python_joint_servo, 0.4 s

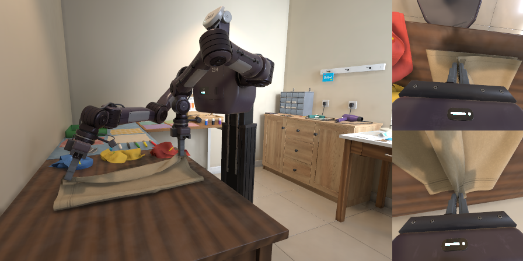R joints 50 -5 -23 48 -8 -72 50, 741 -65 182, 44 -3 -90, 31 94 12, 5. L joints 102 6 -113 118 -65 1 0, 305 -15 185, 0 0 -100, 34 94 0, 4. Torso joints 671. Base. Camera 915 711 451, -69 -71 -17, -72 70 0
right.servo_j([0.866, -0.090, -0.402, 0.842, -0.146, -1.255, 0.878])
right.gripper.move(0.005)
left.servo_j([1.786, 0.097, -1.974, 2.055, -1.141, 0.012, 0.000])
left.gripper.move(0.004)
torso.move(0.671)
base.move(0.000, 0.000, 0.000)

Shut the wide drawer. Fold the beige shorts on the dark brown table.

right.servo_j([0.839, -0.073, -0.389, 0.835, -0.152, -1.220, 0.867])
right.gripper.move(0.006)
left.servo_j([1.735, -0.017, -2.003, 1.968, -1.146, -0.013, 0.011])
left.gripper.move(0.006)
